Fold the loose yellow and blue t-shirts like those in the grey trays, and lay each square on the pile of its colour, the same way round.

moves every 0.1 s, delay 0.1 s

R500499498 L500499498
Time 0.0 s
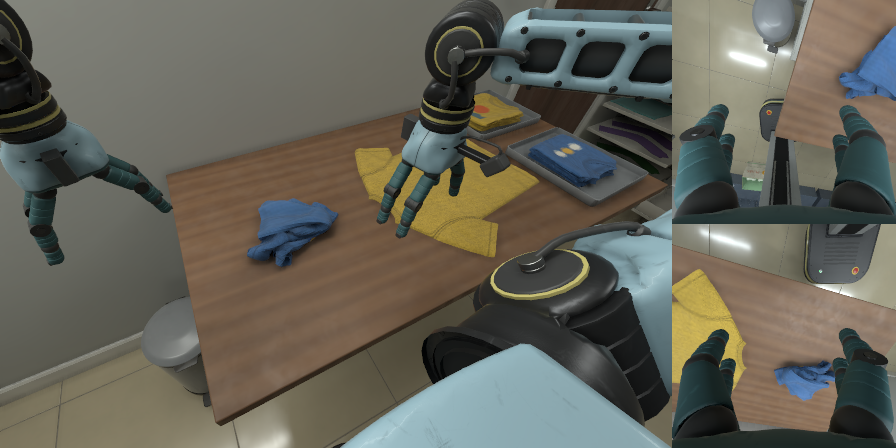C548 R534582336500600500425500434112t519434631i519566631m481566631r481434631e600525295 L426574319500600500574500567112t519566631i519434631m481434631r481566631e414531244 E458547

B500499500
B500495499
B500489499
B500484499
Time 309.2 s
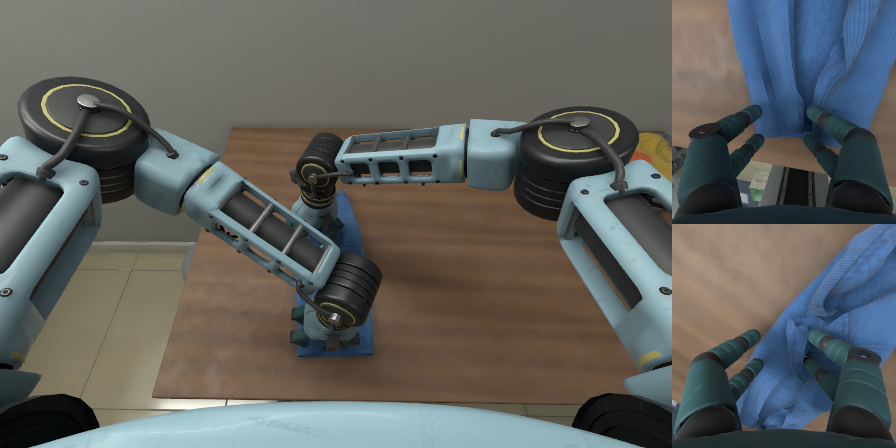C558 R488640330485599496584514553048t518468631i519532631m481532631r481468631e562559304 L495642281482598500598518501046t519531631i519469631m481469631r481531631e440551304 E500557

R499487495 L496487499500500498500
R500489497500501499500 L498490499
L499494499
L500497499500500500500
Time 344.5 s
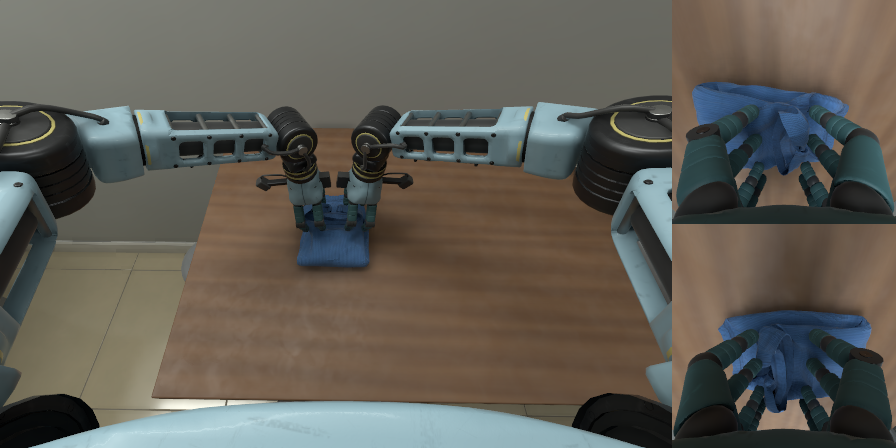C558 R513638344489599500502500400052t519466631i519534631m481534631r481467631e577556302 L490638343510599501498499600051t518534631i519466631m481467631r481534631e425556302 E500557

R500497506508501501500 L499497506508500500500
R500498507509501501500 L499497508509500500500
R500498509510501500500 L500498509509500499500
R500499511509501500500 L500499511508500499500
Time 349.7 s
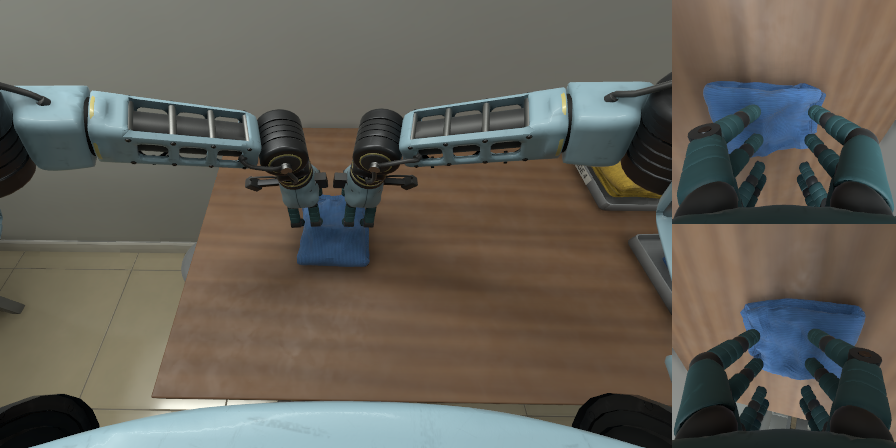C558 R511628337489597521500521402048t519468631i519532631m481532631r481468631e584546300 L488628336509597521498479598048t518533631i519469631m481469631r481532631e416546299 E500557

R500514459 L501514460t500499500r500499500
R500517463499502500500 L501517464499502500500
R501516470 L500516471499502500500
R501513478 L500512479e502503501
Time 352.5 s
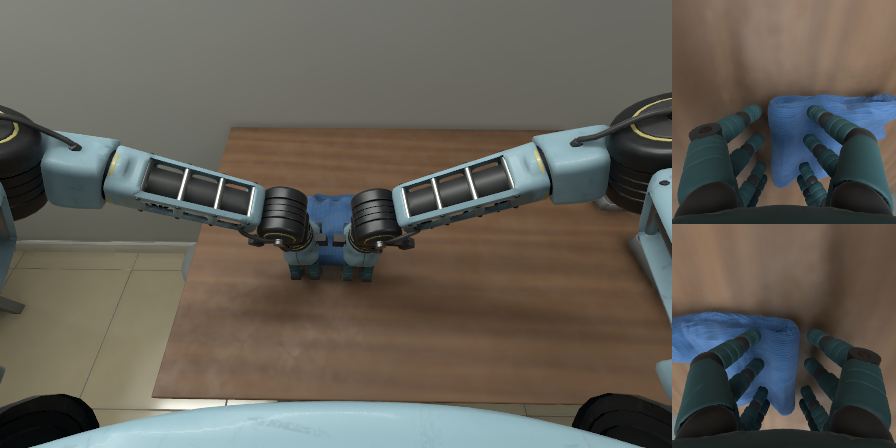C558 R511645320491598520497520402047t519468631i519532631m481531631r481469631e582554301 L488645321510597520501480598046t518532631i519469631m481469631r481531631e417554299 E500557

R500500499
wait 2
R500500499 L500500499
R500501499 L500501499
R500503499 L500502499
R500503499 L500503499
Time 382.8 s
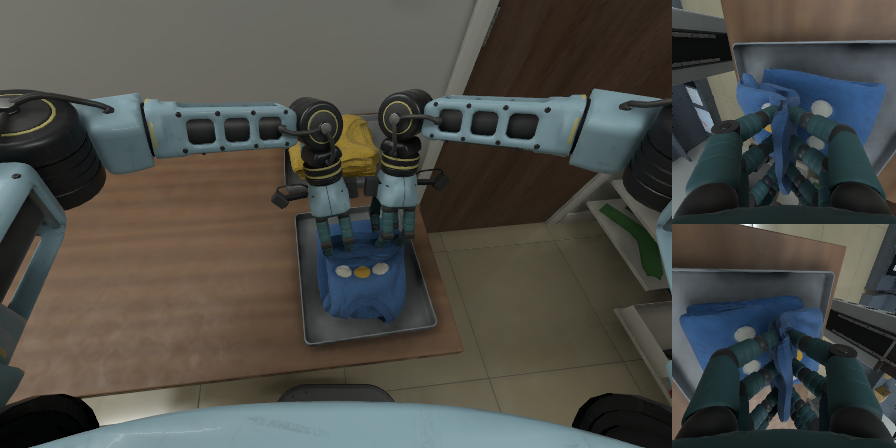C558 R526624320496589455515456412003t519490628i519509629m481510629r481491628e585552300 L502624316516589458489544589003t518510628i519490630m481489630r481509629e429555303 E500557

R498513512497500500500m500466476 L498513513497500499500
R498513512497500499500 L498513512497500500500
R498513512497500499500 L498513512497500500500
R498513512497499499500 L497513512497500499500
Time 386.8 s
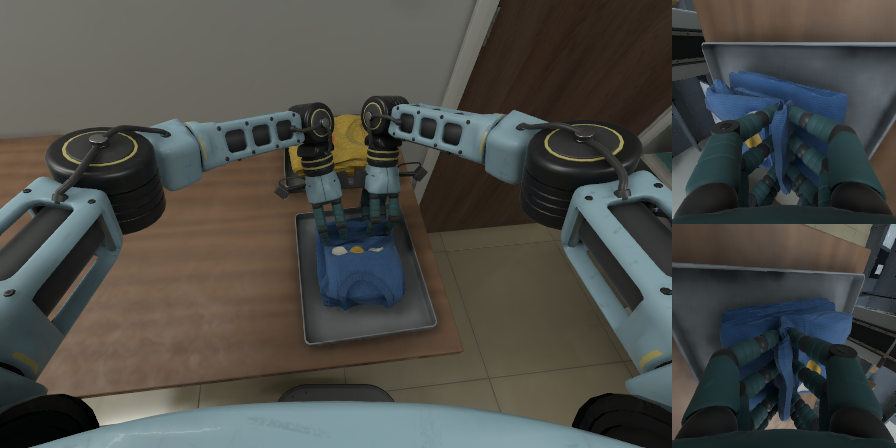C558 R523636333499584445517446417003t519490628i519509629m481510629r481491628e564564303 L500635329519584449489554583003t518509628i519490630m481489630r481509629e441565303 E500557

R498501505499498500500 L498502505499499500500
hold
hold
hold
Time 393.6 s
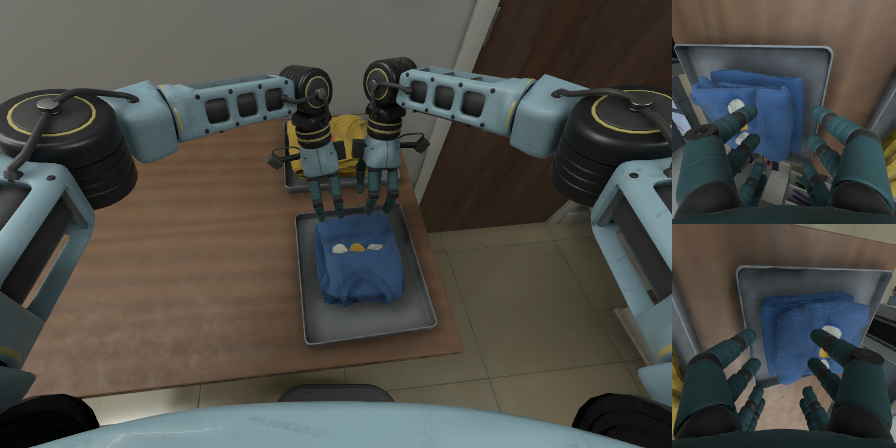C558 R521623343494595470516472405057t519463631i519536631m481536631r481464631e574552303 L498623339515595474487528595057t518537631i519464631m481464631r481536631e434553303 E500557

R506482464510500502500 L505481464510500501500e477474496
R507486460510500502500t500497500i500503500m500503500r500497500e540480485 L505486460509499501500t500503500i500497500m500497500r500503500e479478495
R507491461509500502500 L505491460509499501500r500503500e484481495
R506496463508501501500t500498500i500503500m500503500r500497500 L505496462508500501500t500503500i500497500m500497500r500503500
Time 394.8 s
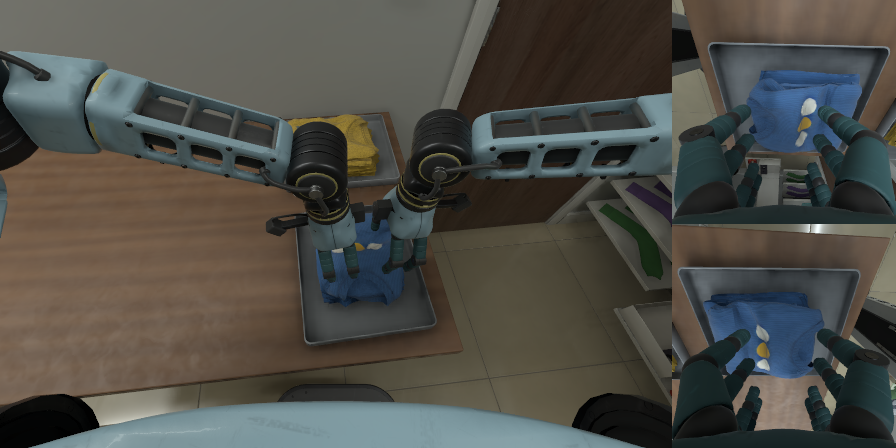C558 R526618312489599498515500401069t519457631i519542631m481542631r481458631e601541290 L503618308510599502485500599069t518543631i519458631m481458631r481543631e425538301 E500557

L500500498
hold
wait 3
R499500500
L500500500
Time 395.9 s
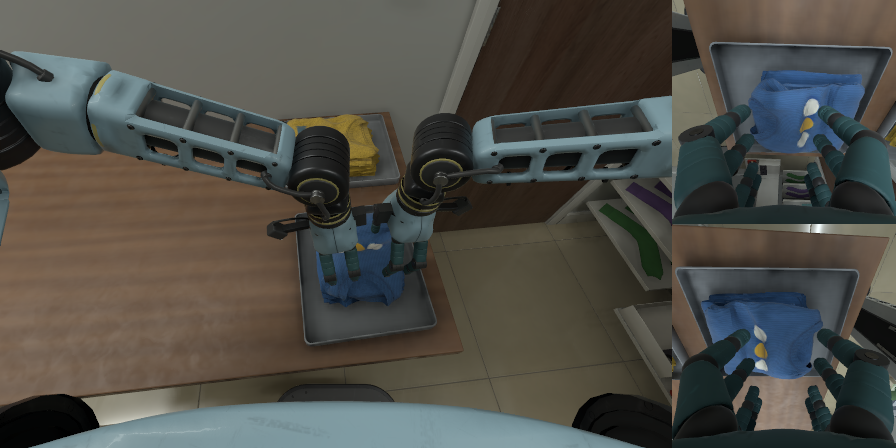C558 R526618312489599498515500401069t519457631i519542631m481543631r481458631e602541290 L503618308510599502484500599070t518543631i519457631m481457631r481543631e425538301 E500557

R500508499t500505500i500491500m500491500r500508500 L500508499t500494500i500509500m500508500r500492500
R500514500t500504500i500497500m500497500r500503500 L500514499t500496500i500503500m500503500r500497500
R500518500t500508499i500487499m500488499r500512499 L500518499t500492499i500513499m500513499r500487499
R501520499t500503500i500499500m500499500r500501500 L500520499500501499500t500498500i500501500m500502500r500498500
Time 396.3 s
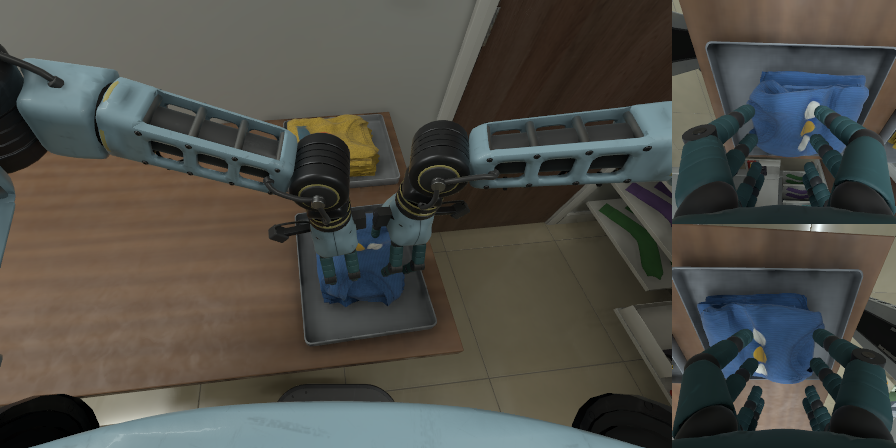C558 R526622312489599498515500401059t519462631i519537631m481537631r481463631e601543291 L503622308510599502484500599059t518538631i519463631m481463631r481537631e426540302 E500557

R501521499t500507499i500488499m500488499r500512499 L500520499t500492499i500513498m500512498r500487498
R500521499t500502500i500501500m500500501r500499500 L500521499t500498500i500499500m500499500r500501500
R500521499t500501500i500499500m500499500r500501500e495508504 L500520499t501500500i500501500m500501500r500499500
R500518499500501500500t500500501i500503500e496505503 L500518499t500500501i500497501m500497501r500503501e505506502
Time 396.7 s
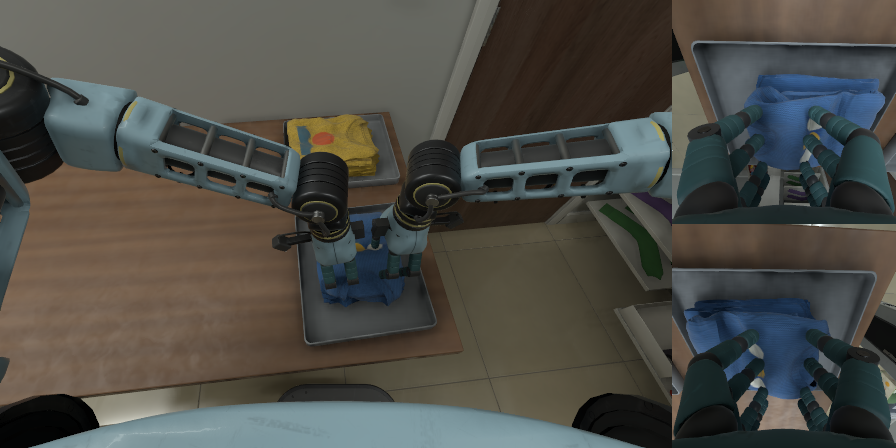C558 R526630312489599498516500401049t519466631i519532631m481532631r481468631e600547292 L503630308511599501485500599049t518534631i519468631m481468631r481532631e427544302 E500557

R501514499t500501500 L500514499e504503501
R500508499 Le504503501
L500503499
hold
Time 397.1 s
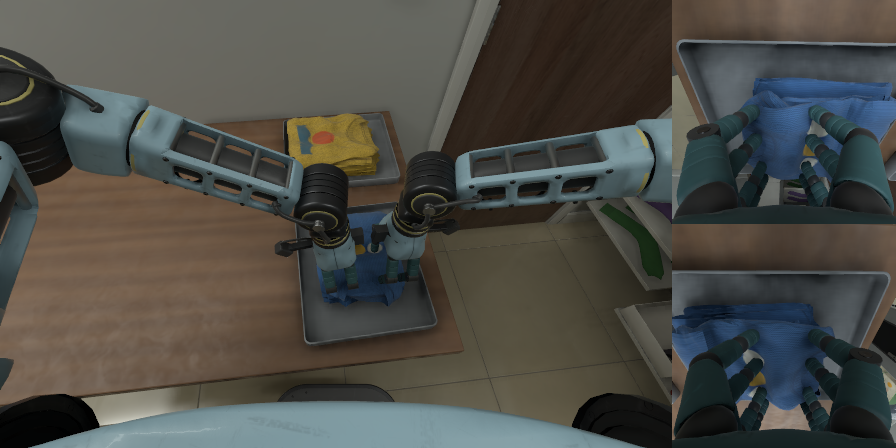C558 R527633312489599498515500401050t519467631i519533631m481533631r481467631e599548293 L503633308511599502485500599050t518533631i519467631m481467631r481533631e429545303 E500557

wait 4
R500500499 L499500499
R500501499 L499501499
hold
R499502499 L500502499
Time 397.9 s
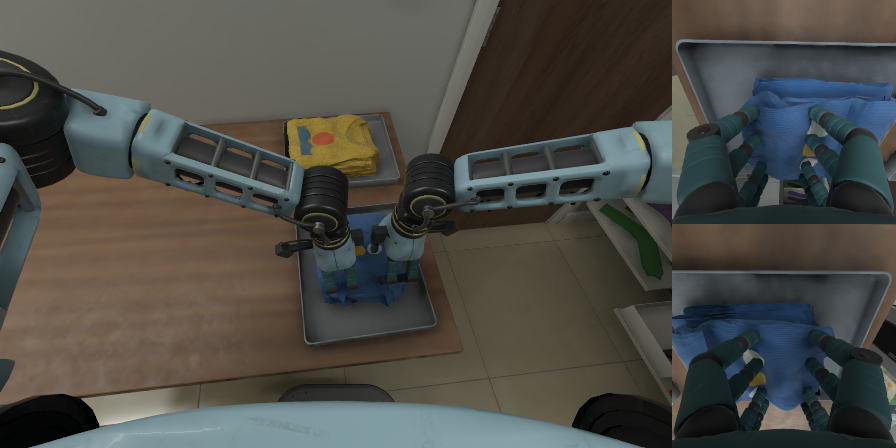C558 R527634312489599498515500401050t519467631i519533631m481533631r481467631e599548293 L503634308511599502485500599050t518533631i519467631m481467631r481533631e429546303 E500557

hold
R499502498 L500502499
hold
R499502499 L500502499
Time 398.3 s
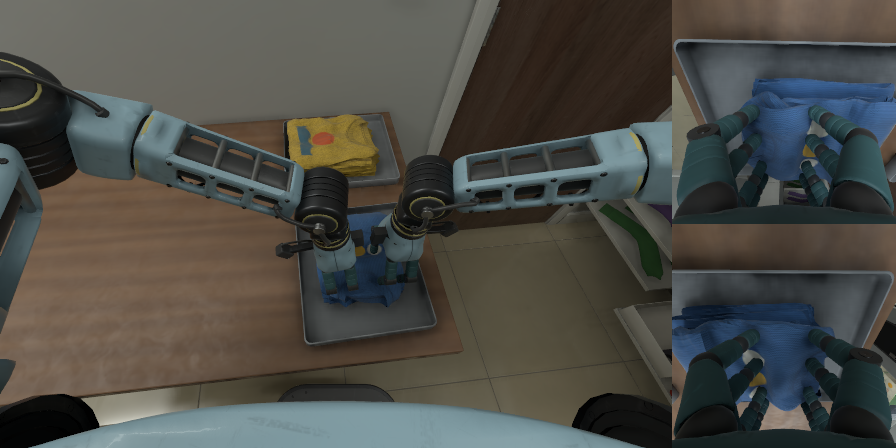C558 R526635312489599498515500401050t519467631i519533631m481533631r481467631e599548293 L504635308511599502485500599050t518533631i519467631m481467631r481533631e429546303 E500557

R499502499
R500502499 L500502499
R500502499
R500502499 L500502499
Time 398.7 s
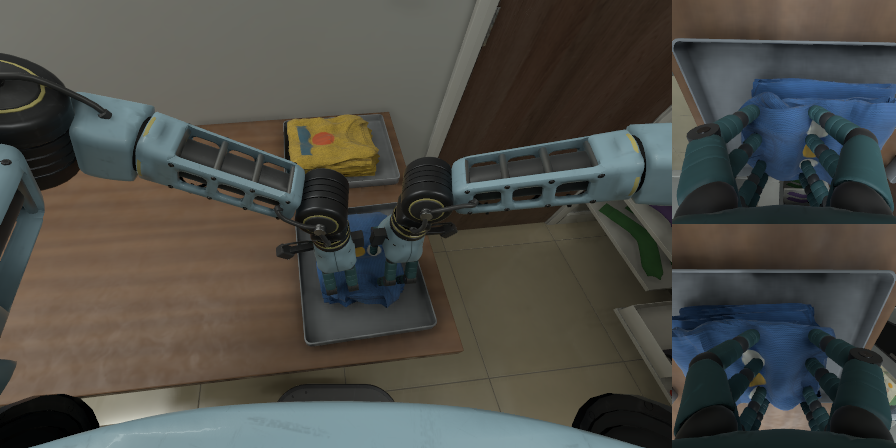C558 R526635312489599498515500401050t519467631i519533631m481533631r481467631e599549293 L504635308511599502485500599050t518533631i519467631m481467631r481533631e429546303 E500557

R499502499
L500502499
R499501499
Rr500499500
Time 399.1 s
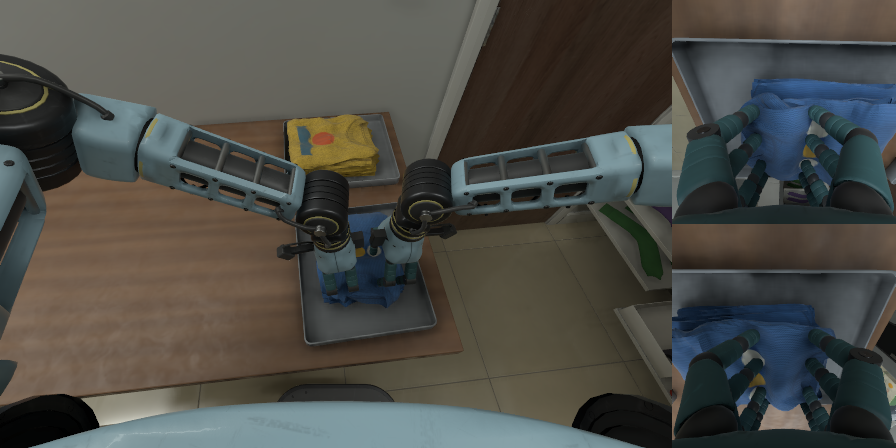C558 R526636312489599498515500401050t519467631i519533631m481533631r481467631e598549293 L504636308511599502485500599050t518533631i519467631m481467631r481533631e429547303 E500557

R500501499
R500502499t500499500 L499501499
Lt501500499
hold
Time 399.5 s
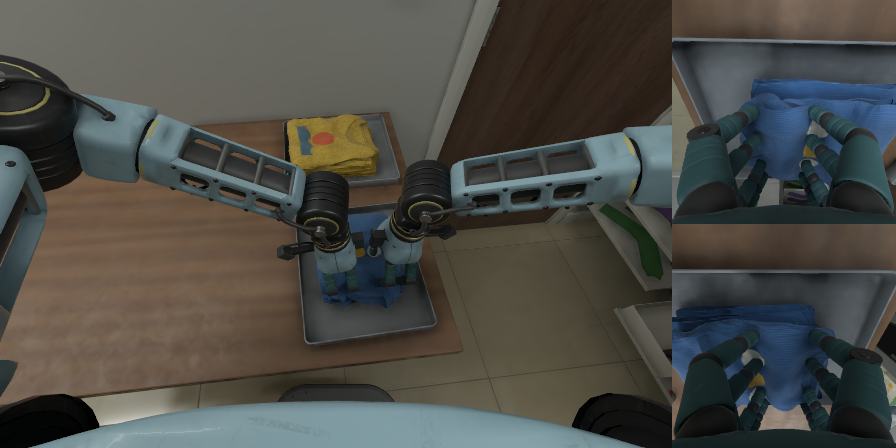C558 R526637312489599498515500401050t519467631i519533631m481533631r481467631e598549293 L504636308511599502485500599050t518533631i519467631m481467631r481533631e429547303 E500557

hold
L500500499
Rt500500501 Lr500500499
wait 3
Lt499501501
Lr500500501
hold
hold
Rt499500499
R499500499
R499501499 L500501499
Rr500499501
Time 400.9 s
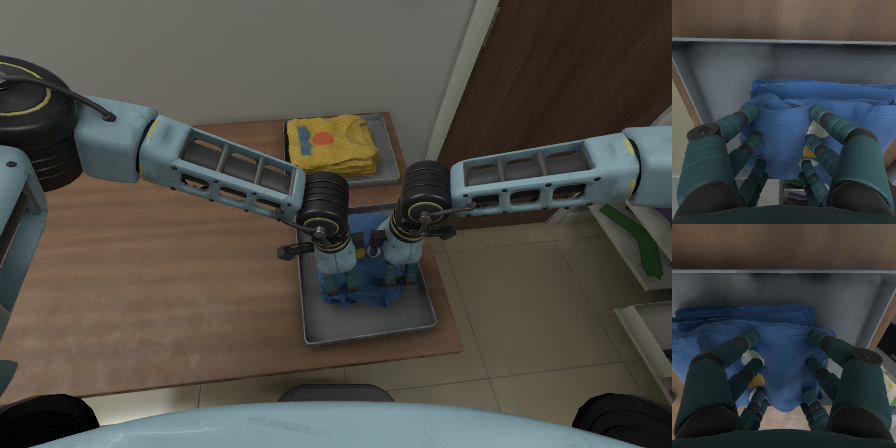C558 R526637312489599498515500401050t518467631i519533631m481533631r481467631e598549293 L504636308511599502485500599051t518534631i519467631m481467631r481533631e430547303 E500557

R499502499 Lt500499500
Rt501499500 L499501499
hold
R500501499
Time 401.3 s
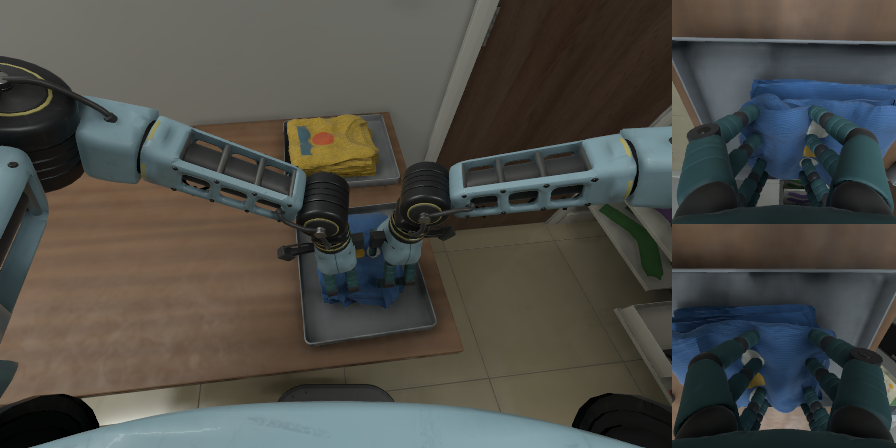C558 R526637312489599498515500401050t519467631i519533631m481533631r481466632e598550294 L504637308511599502485500599050t518533631i519467631m481467631r481533631e430547303 E500557

L500501499t501500500
R500501499r500500499
R499501499
L500501499
R499501499t500500501 Lt500500499r500501499
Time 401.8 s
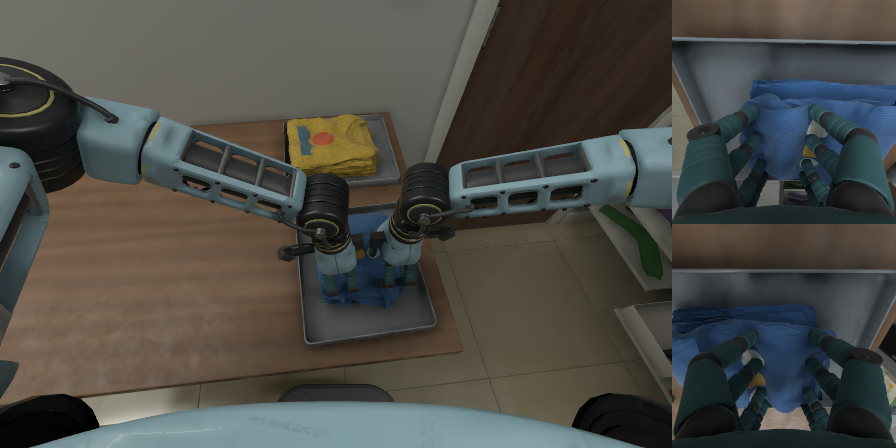C558 R526638312489599498515500401050t519467631i519533631m481533631r481467631e598550294 L504637308511599502485500599050t519533631i519467631m481467631r481533631e430547303 E500557

hold
R500501499 L499501500
R500501499
hold
R499501499r500501500 L500501499t499501501r500500501
R499501499
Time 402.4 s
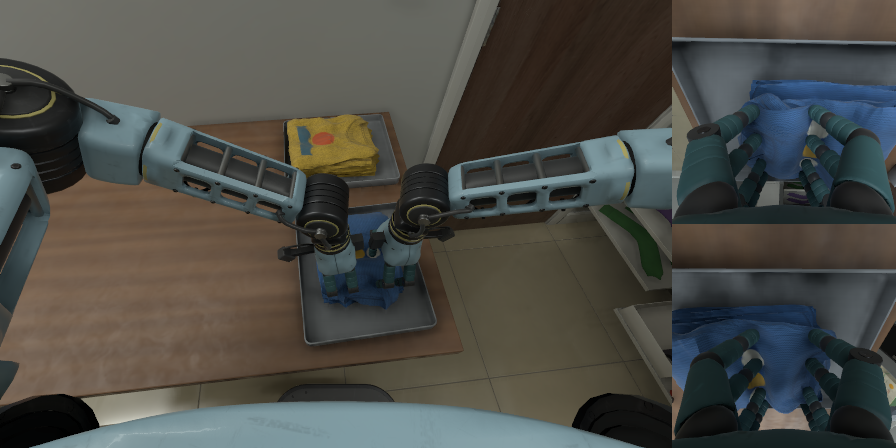C558 R526638312489599498515500401050t519467632i519533631m481533631r481467631e598550294 L504637308511599502485500599050t519533630i519467631m481467631r481533630e430548303 E500557

R499502499 L500501499
hold
L500501499
Rt500500499 L500501499
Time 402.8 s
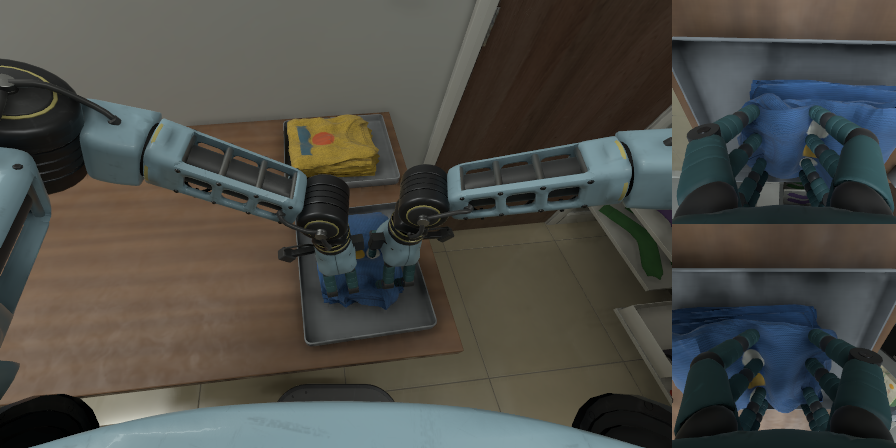C558 R526639312489599498515500401050t519467632i519533631m481533631r481467631e598550294 L504638308511599502485500599050t518534631i519467631m481467631r481533631e430548303 E500557

hold
R500501499r500500501 L500501499t500499500
hold
R499502499 L499501499
L499501500t501500500
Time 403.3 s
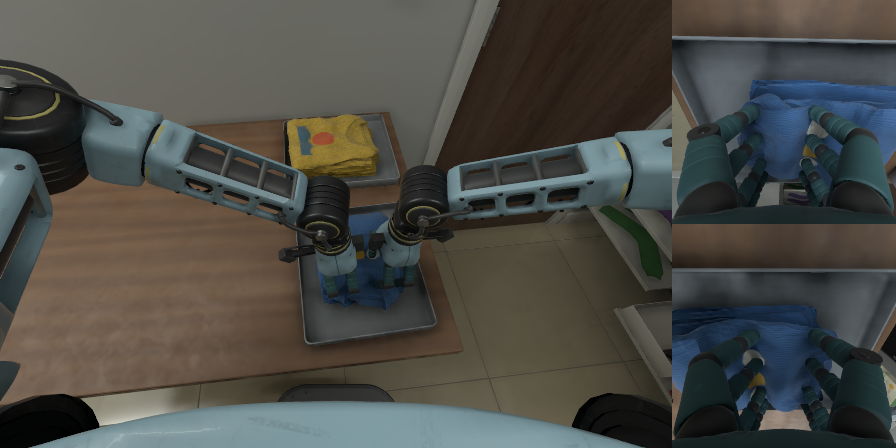C558 R526639312489599498515500401050t519467631i519533631m481533631r481467631e598550294 L504638308511599502485500599050t518533631i519467631m481467631r481533631e430548303 E500557

hold
Rt499499501
Rr500499500 L500501499
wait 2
Lt500500499
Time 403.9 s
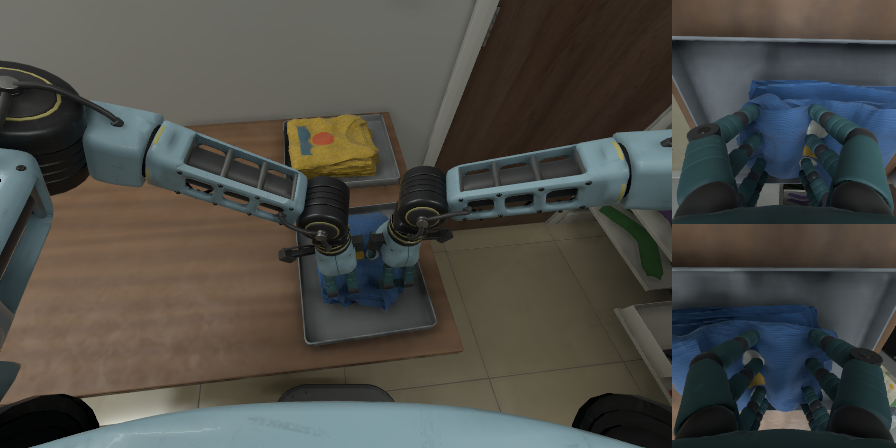C558 R526639312489599498515500401050t518467631i519533631m481533631r481467631e598551294 L504639308511599502485500599049t519533631i519467631m481467631r481533631e430548303 E500557

Rr500500499
Rt501500500
Lt499501500
Rr500499500
R500498500 L499498499
R500495500 L499495499
R501490499 L499490499
R501485499500499500500 L499486499t500500501
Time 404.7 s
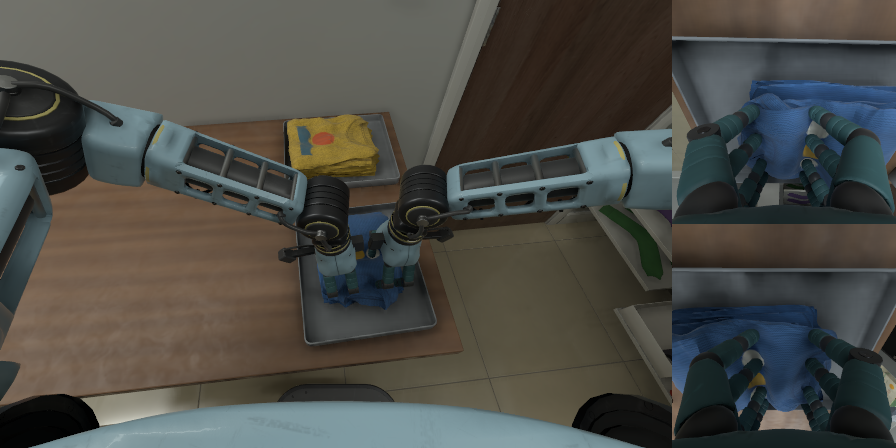C558 R526638312489599498515500401050t519467631i519533631m481533631r481467631e598550294 L504638308511599502485500599050t518533631i519467631m481467631r481533631e430548303 E500557

R501481499 L499483499
R501479500t500499499i500501500m500502500r500499500 L499481499500499500500t500501500i500499500m500499500r500502500
R500479499t500498499i500502500m500503500r500498500 L498480499t500502500i500498500m500498500
R500479499t500499500m500502500r500499500 L498480499t500501500i500499500m500499500r500501500
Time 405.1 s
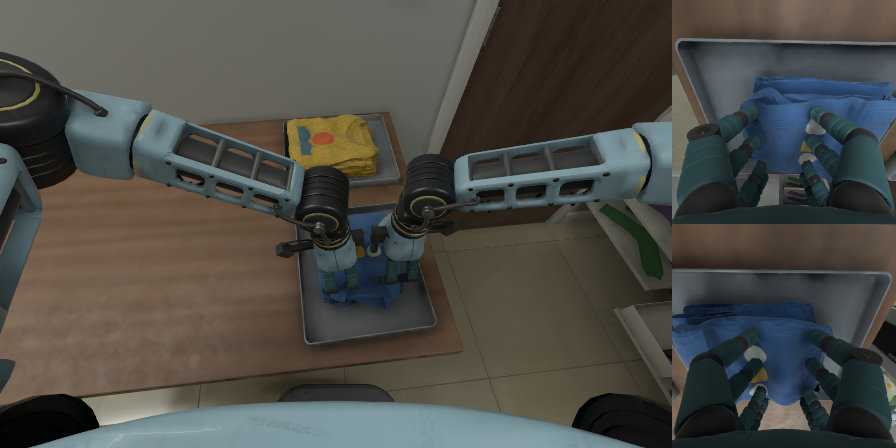C558 R527632312489599498515500401051t519466631i519533631m481533631r481466631e600547292 L504632308511599502485500599051t518534631i519467631m481466631r481534631e428544303 E500557

R499480499t500496500i500505500m500505500r500495500 L498480498t500504500i500495500m500495500r500504500
R499480499t500499500i500502500m500501500r500499500 L498480499t500501500i500498500m500499500r500501500
R498479499t500494500i500507500m500507500r500493500 L499479499t500506500i500493500m500493500r500507500
R498479499t500499500i500501500m500501500r500499500 L498479499t500501500i500499500m500499500r500502500
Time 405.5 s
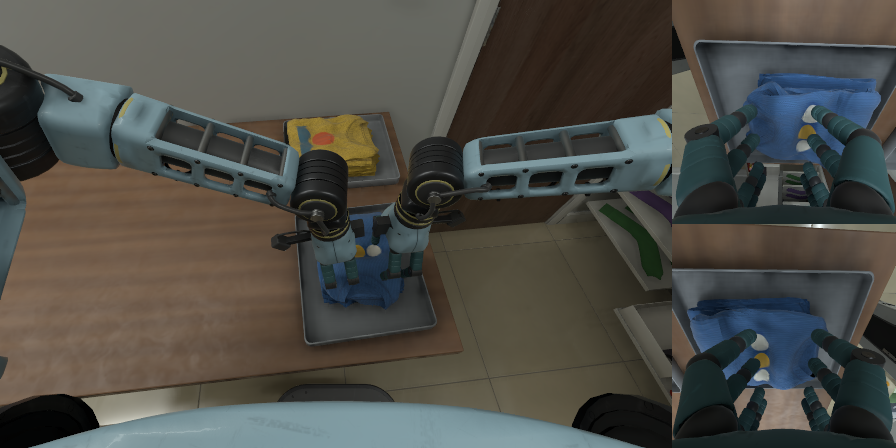C558 R526625312489599498515500401057t519464631i519537631m481536631r481464631e601544291 L503625308511599502484500599057t518536631i519464631m481464631r481536631e426541302 E500557

R498481499t500494500i500506500m500506500r500494500 L498482498t500506500i500494500m500494500r500507500
R498486499 L499486499
R499491499 L499491499r500504500
R499495499
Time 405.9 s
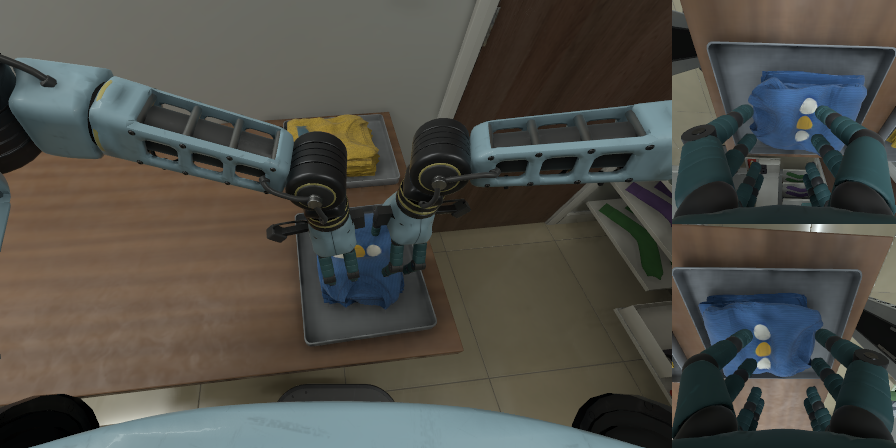C558 R526619312489599498515500401068t519458631i519542631m481541631r481459631e602542291 L503619308511599502484500599067t518542631i519459631m481458631r481542631e425539301 E500557

hold
L500499499
hold
hold
R501495499t500499500i500501500m500501500r500499500 L498494499t501501500i500499500m500499500r500501500
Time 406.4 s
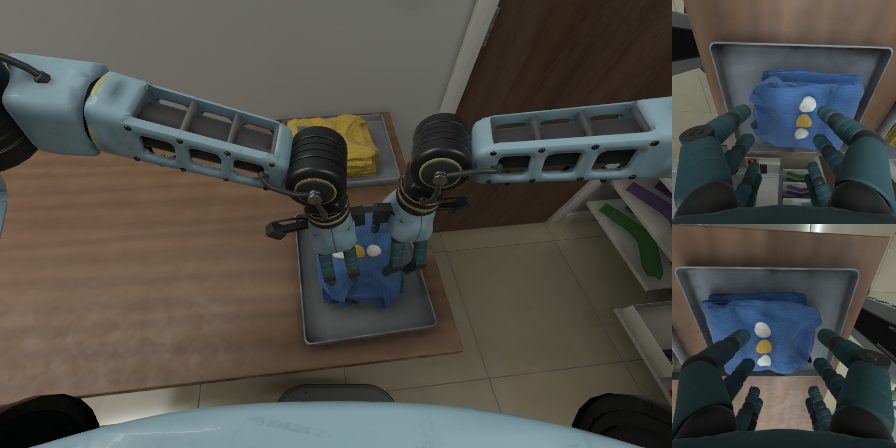C558 R526618312489599498515500401069t519457631i519543631m481542631r481458631e601542290 L503618308511599502484500599069t518543631i519457631m481457631r481543631e425538301 E500557

R503488499t500497500i500503500m500503500r500497500 L496488499t501503500i500497500m500497500r500503500
R507479499500500499500 L493479498499500500500
R510472498499500499500t500496500i500504500m500504500r500496500e507486491 L490472497t500504500i500496500m500496500r500504500
R513468498 L486467497499501500500
